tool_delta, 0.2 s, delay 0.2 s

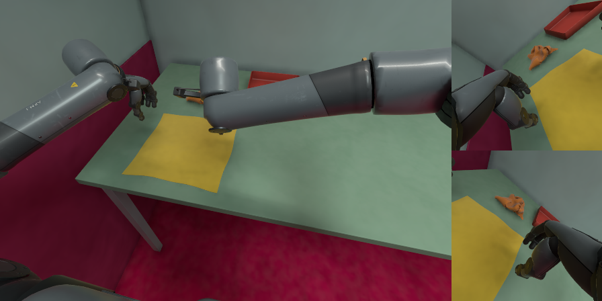R -6 404 466, 0 100 0, 22 0 98, 48, tips 17 14 124, 26 79 125, 6 79 125, -15 79 121. L -244 399 520, 0 100 0, -21 0 -98, 48, tips 17 -15 123, 26 -79 125, 6 -79 124, -15 -79 121. Base. Head 13 49. Camera 535, 0 75 66, 100 0 0

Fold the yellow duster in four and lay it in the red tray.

R502496554500500500499t500500500i500500499m500500500r500500500 L496502556500500500500t499501500i500500500m500500500r500500500 B500500500
